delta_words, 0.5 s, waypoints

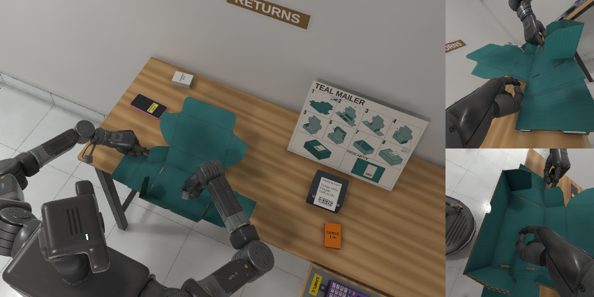R -8 1424 672, 25 94 -23, -69 34 64, 0, tips 33 78 95, 28 109 122, 5 40 64, -10 38 59, -22 38 55. L -250 1446 865, 42 91 6, -91 42 0, 0, tips 32 -78 95, 28 -109 121, 5 -40 64, -10 -38 59, -22 -38 54. Base. Camera 2257, 4 85 53, 100 -5 0

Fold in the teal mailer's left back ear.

R right 4 down 6 near 3 tipnear 1 tipright 2t500500500i496496502m500500500r500499500l500500500 L right 52 up 13 near 53 tipnear 3 ccw 7 tipleft 2t500500500i501499500m500500501r500500500l500500501 B500500500
